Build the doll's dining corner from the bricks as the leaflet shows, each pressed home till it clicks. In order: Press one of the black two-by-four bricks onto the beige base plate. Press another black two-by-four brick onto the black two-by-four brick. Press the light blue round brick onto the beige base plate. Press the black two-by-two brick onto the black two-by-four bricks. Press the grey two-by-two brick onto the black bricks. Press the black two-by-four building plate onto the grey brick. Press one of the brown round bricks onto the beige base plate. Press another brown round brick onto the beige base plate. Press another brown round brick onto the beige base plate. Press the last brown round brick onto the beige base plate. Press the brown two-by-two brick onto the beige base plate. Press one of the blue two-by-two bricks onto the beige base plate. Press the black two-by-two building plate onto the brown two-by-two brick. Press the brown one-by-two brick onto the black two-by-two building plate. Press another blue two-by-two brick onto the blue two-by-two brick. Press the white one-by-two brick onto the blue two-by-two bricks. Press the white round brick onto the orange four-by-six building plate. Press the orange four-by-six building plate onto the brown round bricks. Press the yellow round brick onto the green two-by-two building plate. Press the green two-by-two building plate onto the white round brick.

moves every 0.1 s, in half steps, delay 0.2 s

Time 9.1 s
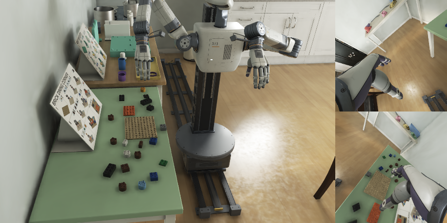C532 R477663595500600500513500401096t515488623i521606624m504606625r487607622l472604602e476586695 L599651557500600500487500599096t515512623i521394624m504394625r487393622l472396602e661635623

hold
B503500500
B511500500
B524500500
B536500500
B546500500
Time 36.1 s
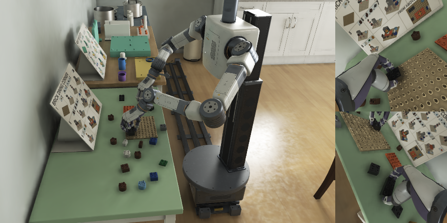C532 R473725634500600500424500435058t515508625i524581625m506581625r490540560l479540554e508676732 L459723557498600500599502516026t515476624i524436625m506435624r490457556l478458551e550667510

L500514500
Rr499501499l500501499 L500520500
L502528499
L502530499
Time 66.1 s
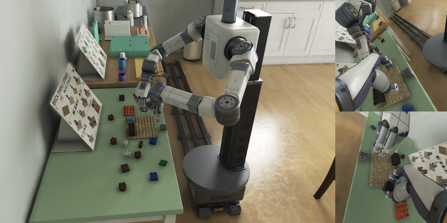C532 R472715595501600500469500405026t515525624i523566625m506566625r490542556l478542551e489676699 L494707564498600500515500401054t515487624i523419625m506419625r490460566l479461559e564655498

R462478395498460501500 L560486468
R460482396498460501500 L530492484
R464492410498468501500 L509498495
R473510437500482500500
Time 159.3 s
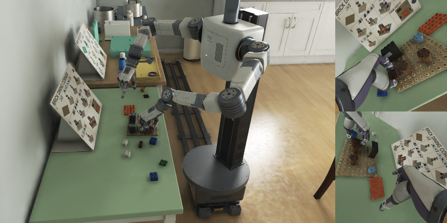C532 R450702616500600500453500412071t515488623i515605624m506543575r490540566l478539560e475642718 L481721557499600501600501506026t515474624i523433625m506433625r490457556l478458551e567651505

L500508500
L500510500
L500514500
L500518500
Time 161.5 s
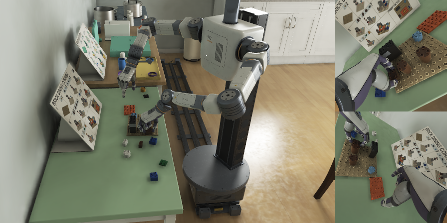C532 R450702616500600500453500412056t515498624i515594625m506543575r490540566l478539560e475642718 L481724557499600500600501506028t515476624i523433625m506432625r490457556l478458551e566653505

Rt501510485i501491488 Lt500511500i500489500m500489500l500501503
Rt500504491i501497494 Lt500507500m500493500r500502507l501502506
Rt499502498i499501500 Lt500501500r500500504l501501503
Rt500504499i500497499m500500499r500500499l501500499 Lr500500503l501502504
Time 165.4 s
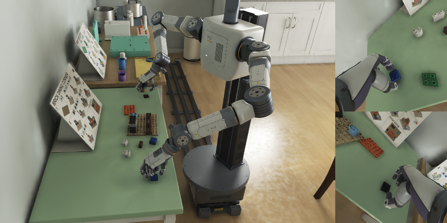C532 R472724653500600500404500470027t516518606i516576607m506543574r490540567l478539560e491638736 L491724480500600500598500518044t515482625i523424625m506424625r490460566l478461559e590643494

R502528499 Lt500496500i500505500m500506500
R500518500 Lt500495500i500505500m500506500
R500510500 Lt500495500i500505500m500505500
Lt500495500i500505500m500506500
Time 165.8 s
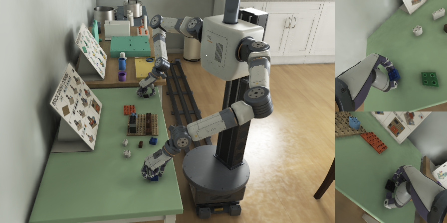C532 R472731653500600500405500470027t516518606i516576607m506543574r490540567l478539560e489642734 L491725479500600500598500518033t515478625i523430625m506430626r490460566l478461559e589644495

R500502500 Lt500496499i500502500m500503499
Lt501486496i499506498m500506497r500500498l500499498
Ri500500501 Lt502477493i499509497m499510496r500500497l501500497
Lt502475492i499511496m499511495l501499497
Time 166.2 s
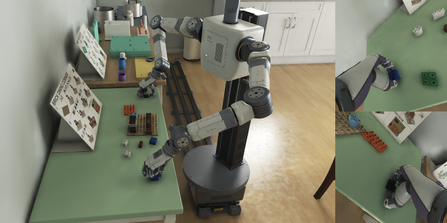C532 R472731653500600500404500470027t516518606i516576607m506543574r490540567l478539560e489642734 L491725480500600500598500518029t515477625i524433626m506433626r490460566l478461559e589644494

Lt502475492i499512496m499512495r500500497l501499497
Lr500500497
Li498512497l500500498
Lm500512496r500500497l500500498
hold
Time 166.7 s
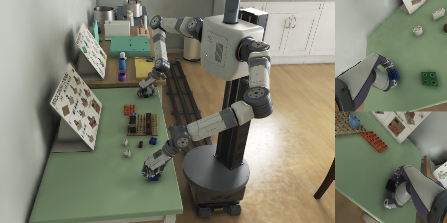C532 R472731653500600499404500470027t516518606i516576607m506543574r490540567l478539560e489642734 L491725479500600500598500518026t515474624i524434625m506433625r490460562l479460556e589644495

Rt501511500i501490501 Lr500499497l500499498
Rt500505499i500495499r500500499l501500499
Rt501509498i501491497m501500497r500500497l501500497
Rt501511496i502489495 Lr500499498l500499498
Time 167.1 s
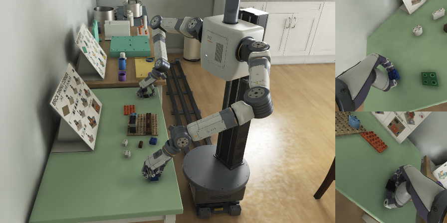C532 R472731653500600499404500470027t516518606i516576607m506543574r490540567l478539560e489642734 L491725479500600500598500518026t515474624i524433625m507433625r490460559l479460553e589644495

Rm500500497r500500497l501500497
Rt501511497m500500497r500500497l501500497
Rt501512496i502489496m500500497r500500497 Lt502476493r499498499
Ri502488496m500500497r500500497l500500498
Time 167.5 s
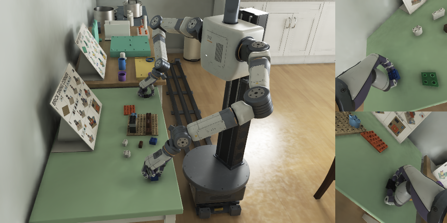C532 R472732653500600500405500470015t517526606i517569606m506543571r490540564l479539557e489642733 L491725480500600500598500518026t515474624i524433625m507433625r490459556l478458551e589644495

Rm500500497r500500497l500500498
Rm500500497l500500498
Rt501512495m500500497r500501497l500501498
hold
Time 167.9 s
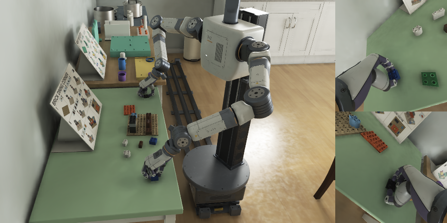C532 R472731653500600500405500470015t517526606i517569607m506543568r491540560l479539554e489642734 L491725479500600500598500518026t515474624i524433625m507433625r490457556l478458550e589644495

Ri502488495m500501498l500501499
hold
Rr499501499l500501499
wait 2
R502482487m500501499r500502499l500501500
R503464470500502500500
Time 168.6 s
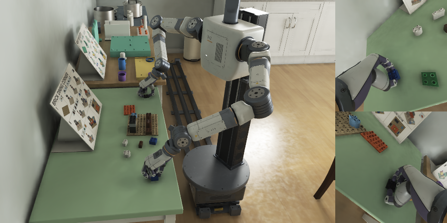C532 R472731653500600500405500470015t517526606i517568607m506544563r490541557l479541551e489642734 L491725479500600500598500518026t515474624i524433625m507433625r490457556l478458550e589644495

R505454431500504500500e465528458
R509460403500508500500e446554427
R510468379500508500500e436576399
R511474376499510498500e441576384
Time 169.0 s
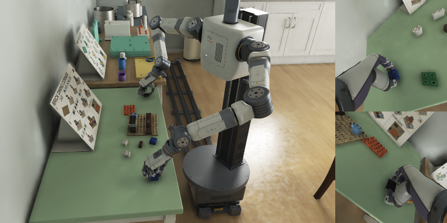C532 R472726648500600500404500472016t517526606i517568607m506545563r490543556l478542551e487644731 L491725480500600500598500518026t515474624i524433625m507433625r490457556l478458550e589644495

R513476375497510499500e446572373 L500502500
R511474376498510501500e456562365 Le497496499
R514478377498510501500e465554362
R513476375498510501500
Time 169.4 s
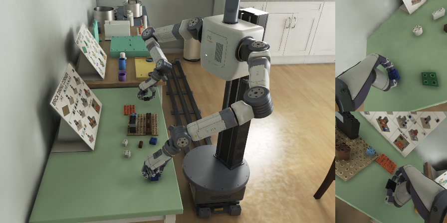C532 R474721627501600499403500477016t517526606i517568607m506545562r490543556l478542551e476658710 L491725479500600500598500518026t515474624i524434625m507433625r490457556l478458550e589643495

R511478376498510501500
R511476376497510499500 L500500500
R511476376497510499500e501516363
R512476378497510499500e508506367
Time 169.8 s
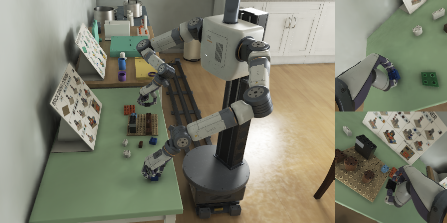C532 R477717604500600498401500483016t517526606i517568607m506545562r490543556l478542551e470667683 L491725480500600500598500518026t515474624i524434625m507433625r490457556l478458550e589643495

R512478378498508501500e514500370
R512486378498508501500e525500375
R510512386498510501500
R510542405497510499500
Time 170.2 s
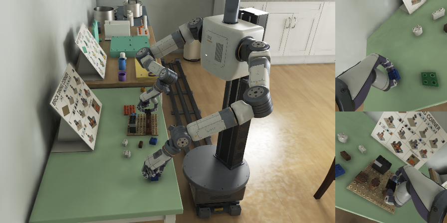C532 R479712580500600497400500490016t517526606i517568607m506545562r490543556l478542551e472670658 L491725480500600500598500518026t515474624i524434625m507433625r490457556l478458550e589643494

R507562442
R503560475498502501500
R498542497
hold
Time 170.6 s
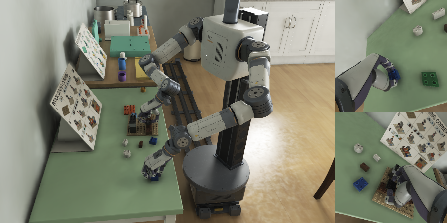C532 R481717558500600496400500496016t517526606i517568607m506545562r490543556l478542551e478672640 L491725479500600500598500518026t515474624i524434625m507433625r490457556l478458550e589643494

R498504501
hold
hold
hold
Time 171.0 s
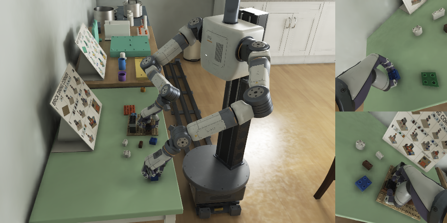C532 R481722558500600496400499496016t517526606i517568607m506545562r490543556l478542551e480674640 L491725480500600500598500518026t515474624i524434625m507433625r490457556l478458550e589643494

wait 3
R502500499499500498500
R503502498496498498500
hold
R499504498
R499504498
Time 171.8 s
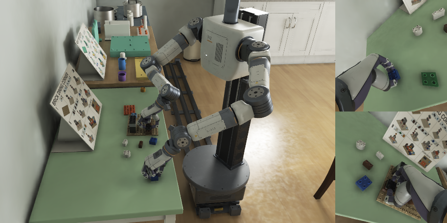C532 R481722558500600495400500496016t517526606i517568607m506545562r490543556l478542551e480674640 L491725480500600500598500518026t515474624i524434625m507433625r490457556l478458550e589643494

R500506500
R502508499
R500508500
R500512500
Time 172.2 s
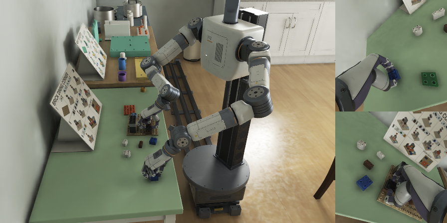C532 R481723557501600494400500496016t517526606i517568607m506545562r490543556l478542551e480675641 L491725480500600500598500518026t515474624i524434625m507433625r490457556l478458550e589643494

R500514500e500500500
R500522500
R500526500
R500522500
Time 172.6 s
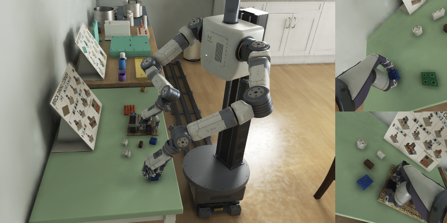C532 R481724557500600494400500496016t517526606i517568607m506545562r490543556l478542551e480675641 L491725480500600500598500518026t515474624i524434625m507433625r490457556l478458550e589643494

hold
R499512503
R499504503
R499500503
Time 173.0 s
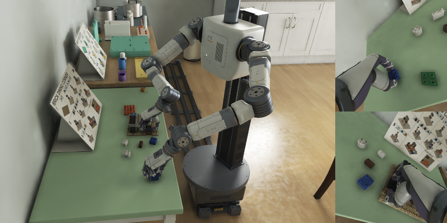C532 R481726557500600493400500495015t516526605i518567605m506545562r490543556l478542551e481675641 L491725480500600500598500518026t515474624i524434625m507433625r490457556l478458550e589643495

R501498502
Rt501513495i502489497
hold
R500500500
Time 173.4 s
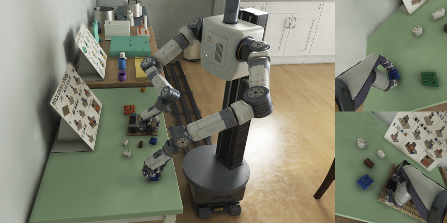C532 R481725557501600494400500496015t517526606i518567606m506545562r490543556l478542551e480675641 L491725480500600500598500518026t515474624i524434625m507433625r490457556l478458550e589643494

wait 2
Rt500507498i500494499
R500500500t500500499i500499500
Rt500498500i500502500
Rt500495501i500504500
Rt498491502i499507500m500499503r500499502l500499501
Rt499492500i499508500m500499506r500497503l501498505
